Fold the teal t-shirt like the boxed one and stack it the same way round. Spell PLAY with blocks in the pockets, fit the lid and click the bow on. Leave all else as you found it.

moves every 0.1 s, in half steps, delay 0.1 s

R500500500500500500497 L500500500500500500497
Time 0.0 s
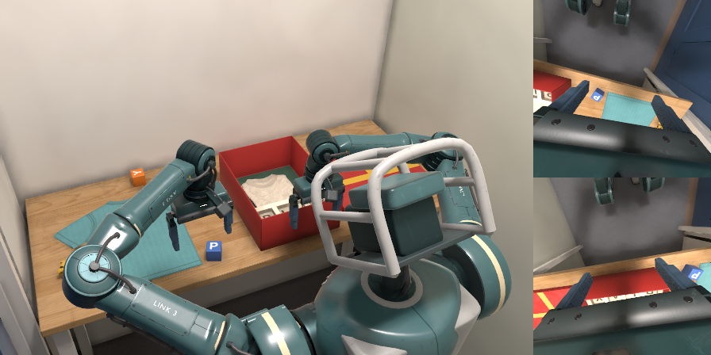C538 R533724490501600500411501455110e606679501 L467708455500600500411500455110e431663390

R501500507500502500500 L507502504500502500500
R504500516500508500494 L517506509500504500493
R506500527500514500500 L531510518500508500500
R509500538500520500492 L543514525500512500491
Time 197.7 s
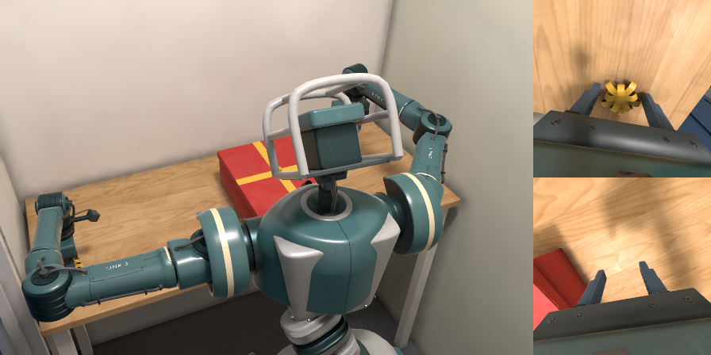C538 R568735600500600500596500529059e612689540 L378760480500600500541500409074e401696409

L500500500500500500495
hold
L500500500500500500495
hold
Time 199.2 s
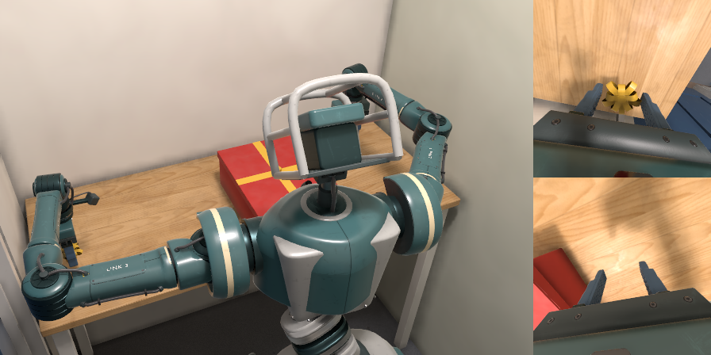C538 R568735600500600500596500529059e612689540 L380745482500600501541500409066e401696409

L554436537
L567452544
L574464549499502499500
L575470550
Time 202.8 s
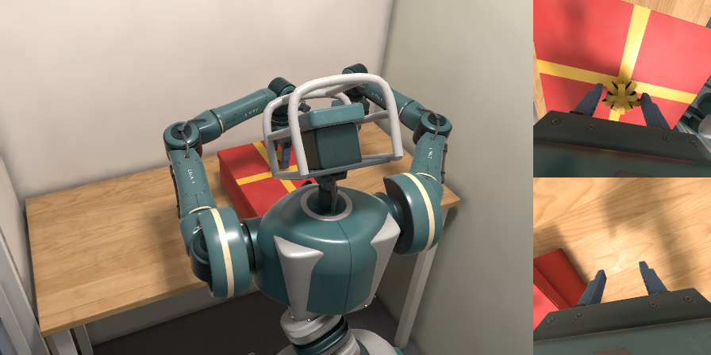C538 R568735600500600500596500529059e612689540 L512722550500600500540500408066e452678506

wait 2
L501504499
L503506497
L503508497
L501508499
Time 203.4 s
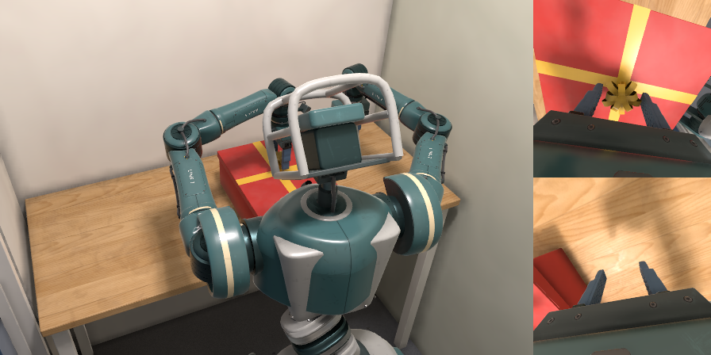C538 R568735600500600500596500529059e612689540 L512723550500600500540500408066e452678506

L500508500
L500506500
L500506500
L500506500
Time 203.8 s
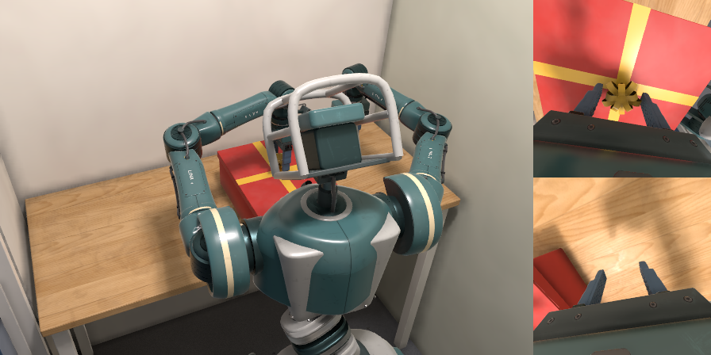C538 R568735600500600500596500529059e612689540 L513724550500600500540500408066e452679506

L500508500
L500508500
L500508500
L500508500
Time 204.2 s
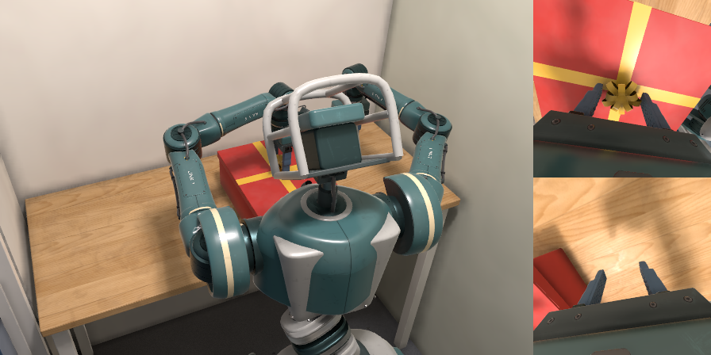C538 R568735600500600500596500529059e612689540 L513726550500600500540500408066e452679506

L500508500
L500506500
L500508500
L500508500
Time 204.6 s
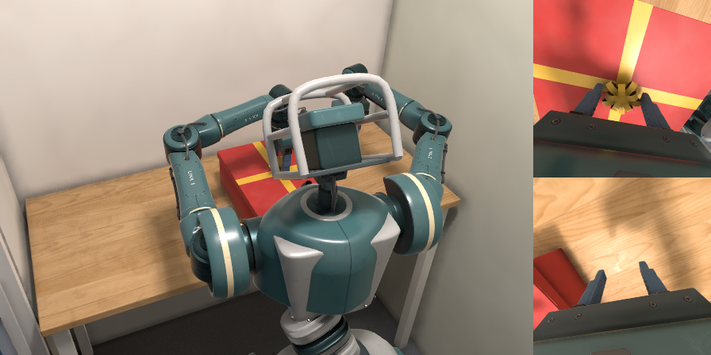C538 R568735600500600500596500529059e612689540 L513727550500600500540500408066e452680507

L500506500
L500506500
L500508500
L500508500
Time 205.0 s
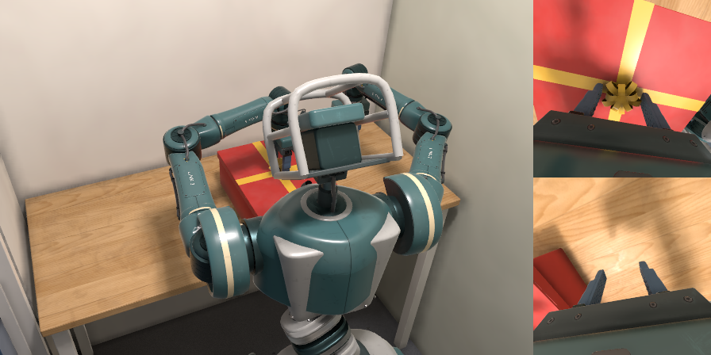C538 R568735600500600500596500529059e612689540 L513729550500600500540500408066e452681507

L500510500
L500500500
hold
hold
hold
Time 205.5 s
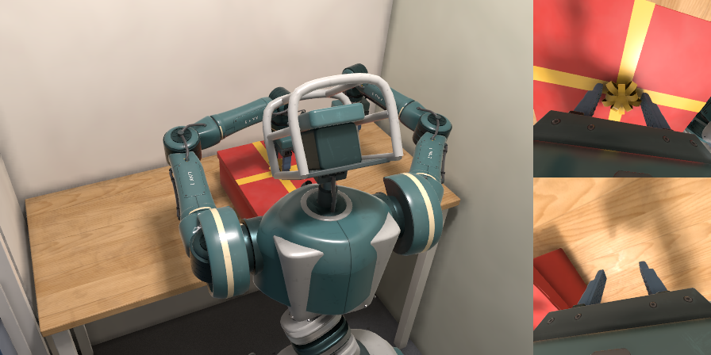C538 R568735600500600500596500529059e612689540 L513729550500600500540500408066e452681507

hold
hold
L499500499
L499502499
L499504499
L500506500
L500508500
L500510500
L500512500
L500514500
L500516500
L500518500
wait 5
L500514500
L500510500
L500506500
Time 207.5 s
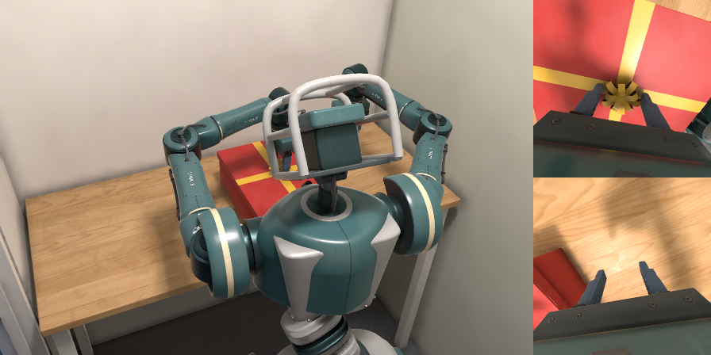C538 R568735600500600500596500529059e612689540 L513729550500600500540500408066e452681507

L500504500
L500500500
L500498500
L500494500
hold
L501496499
hold
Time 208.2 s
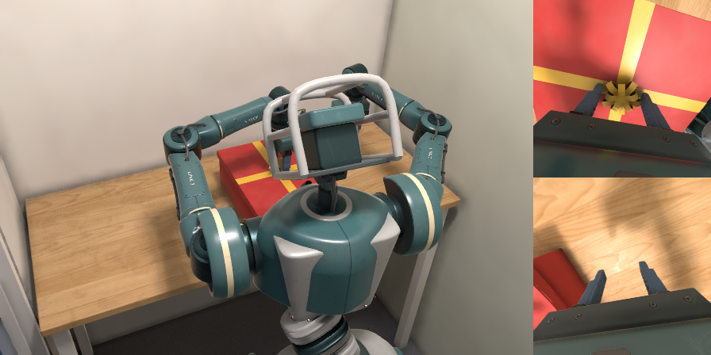C538 R568735600500600500596500529059e612689540 L513728550500600500540500408066e452681507

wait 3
L500500500
L500504500
L500506500
L499506499
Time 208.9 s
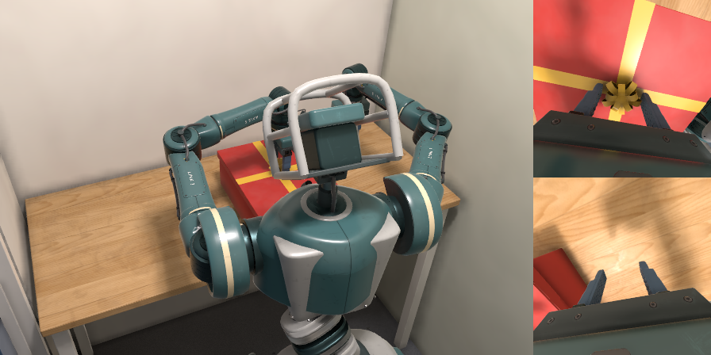C538 R568735600500600500596500529059e612689540 L513729550500600500540500408066e452681507

L499506499
L499508499
hold
L500510500
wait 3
L499506499
L499502499500500500519
hold
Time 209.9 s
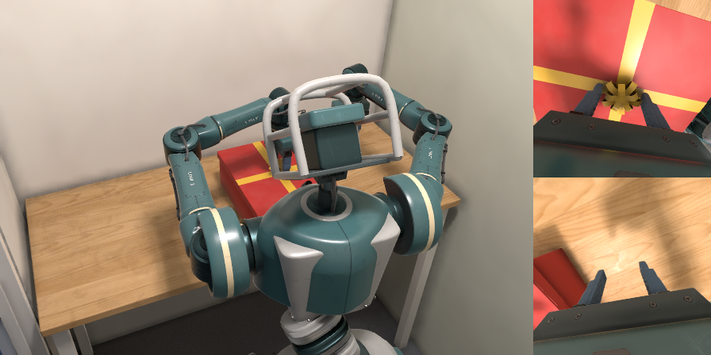C538 R568735600500600500596500529059e612689540 L513729550500600500540500408066e452681507

L500500500
hold
hold
hold
L500498500
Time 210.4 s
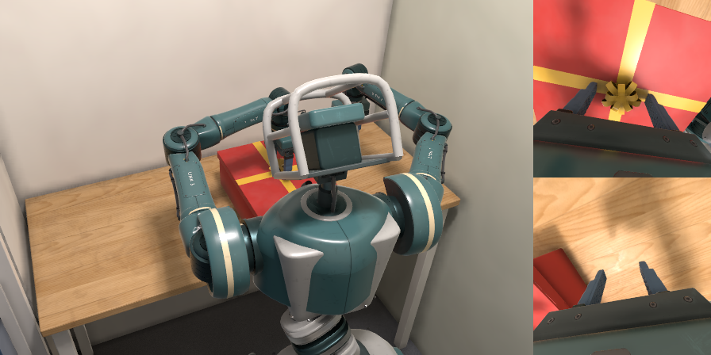C538 R568735600500600500596500529059e612689540 L513729550500600500540500408085e452681507

L500490500
L500476500
L500460500
L499448499
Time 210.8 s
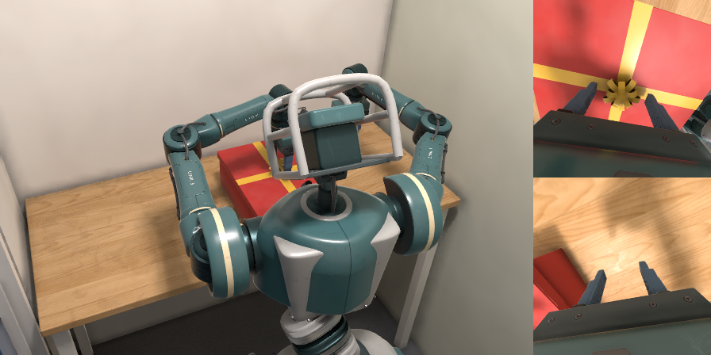C538 R568735600500600500596500529059e612689540 L513727550500600500540500408085e452680507

L490438493
L476434484
L456452470
L439478462
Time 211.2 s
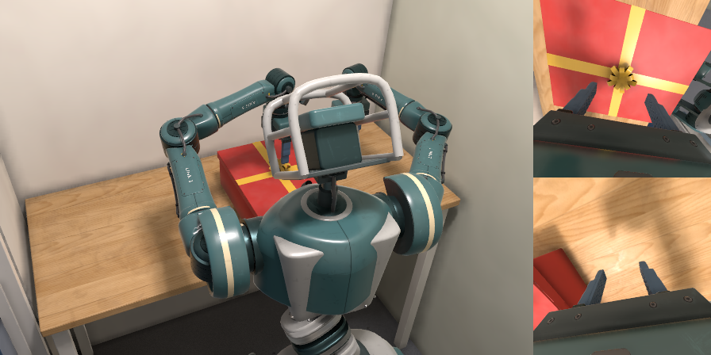C538 R568735600500600500596500529059e612689540 L511715549500600500540500408085e451674505

L430496456e430482461
L428500453e428480453
L428500453e429490451
L429502454
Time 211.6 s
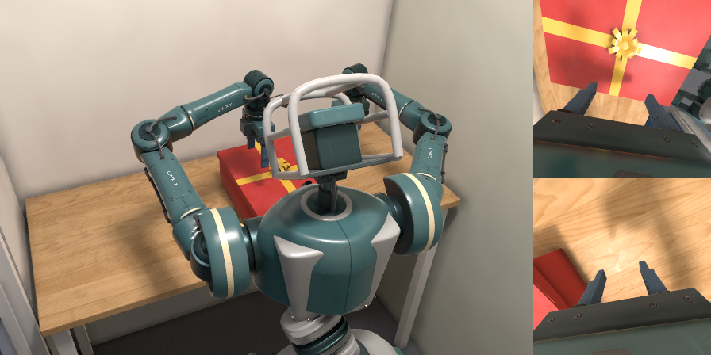C538 R568735600500600500596500529059e612689540 L495712539500600501540501408085e437671497

L429500454
L428500453
L428500453
L428502453
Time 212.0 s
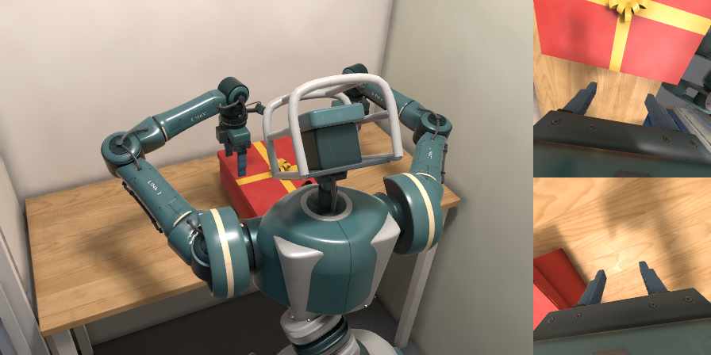C538 R568735600500600500596500529059e612689540 L480712529500600501540501408085e422672486

L429502454
L429500454497500500500
L428500453
L431502453499500501500e459514431
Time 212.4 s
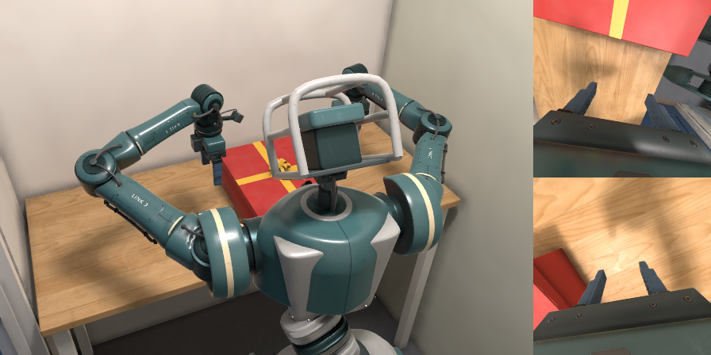C538 R568735600500600500596500529059e612689540 L465712520500600500540500408085e411676474

L436502459e468508434
L443500463
L454500469
L462500475
